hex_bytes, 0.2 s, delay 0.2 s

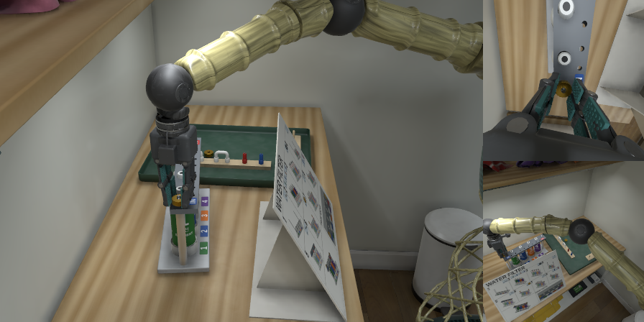R -132 558 884, 1 100 0, 98 -1 -20, 25. Base. Camera 1557, 0 48 88, 100 0 0

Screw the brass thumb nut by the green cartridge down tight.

7F67FF800801802645AD9800800800
